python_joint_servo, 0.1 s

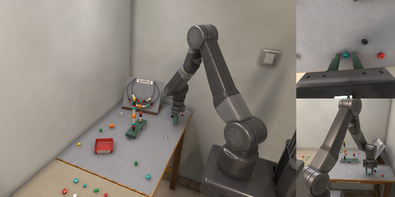R joints 34 52 93 0 35 -35, 412 -321 21, 0 0 -100, 1 -100 0, 35. Torso joints 443. Base. Camera 162 775 748, 33 -82 -47, -91 -40 5
arm.servo_j([0.602, 0.902, 1.631, 0.002, 0.611, -0.612])
arm.gripper.move(0.035)
torso.move(0.443)
base.move(0.000, 0.000, 0.000)

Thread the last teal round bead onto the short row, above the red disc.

arm.servo_j([0.603, 0.914, 1.629, 0.001, 0.599, -0.612])
